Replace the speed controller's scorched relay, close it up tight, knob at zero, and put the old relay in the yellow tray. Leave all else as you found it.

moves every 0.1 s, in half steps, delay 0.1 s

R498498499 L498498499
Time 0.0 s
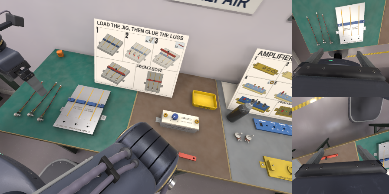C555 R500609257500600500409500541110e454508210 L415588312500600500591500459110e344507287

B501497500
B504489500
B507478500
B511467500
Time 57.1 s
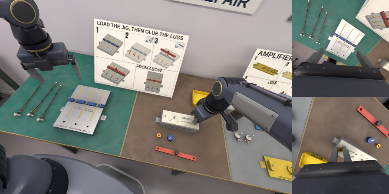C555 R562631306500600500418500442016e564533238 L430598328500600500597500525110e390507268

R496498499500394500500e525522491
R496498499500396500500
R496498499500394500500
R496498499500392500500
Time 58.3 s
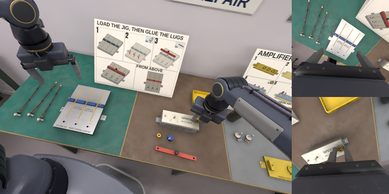C555 R562631306500600500588500453026e574544234 L430598328500600500597500525110e390507268

R500500500500500500500
hold
hold
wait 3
R499498498500544500500
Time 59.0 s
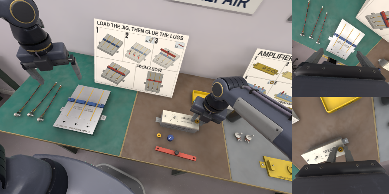C555 R562631306500600500588500453025e574544234 L430598328500600500597500525110e390507268

R499498498500586500500e490486503
R498498499500606500500
R498498499500604500500
R499498498500606500500
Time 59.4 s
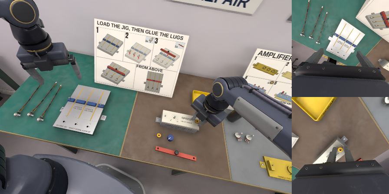C555 R562631306500600500546500411025e571540235 L430598328500600500597500525110e390507268

R499498498500604500500e485482506
R499498498500604500500
R498498499500606500500
R498498499500604500500
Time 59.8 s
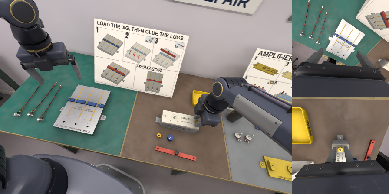C555 R562631306500600500471500404025e568536237 L430598328500600500597500525110e390507268

R499498498500606500500e484484509
R499498498500606500500
R499498498500604500500
R498500499500606500500
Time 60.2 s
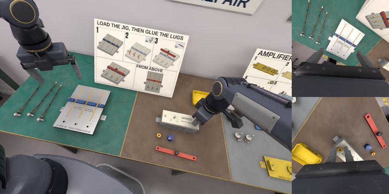C555 R562631306500600500412500452025e563532238 L430598328500600500597500525110e390507268

R498500499500606500500
R499498498500604500500e484490510
R499496498500606500500
R500498500500604500500
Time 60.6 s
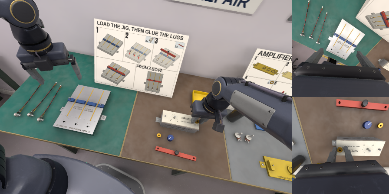C555 R562631306500600500404500527025e559529240 L430598328500600500597500525110e390507268

R498498501500606500500
R499500498500606500500
R499498498500606500500
R499498498500606500500e484490509
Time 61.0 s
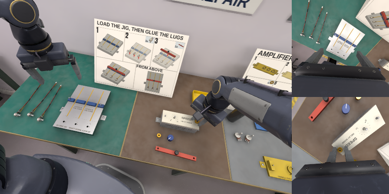C555 R562632306500600500450500587025e554526243 L430598328500600500597500525110e390507268

R499498498500604500500
R499500498500604500500
R498498499500604500500
R499498498500604500500
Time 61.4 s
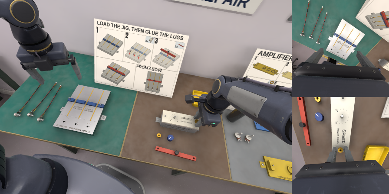C555 R562631306500600500525500597025e550524246 L430598328500600500597500525110e390507268

R499498498502606499500
R499498498502604499500
R498498499500598500500e480496511
R498500499500562500500
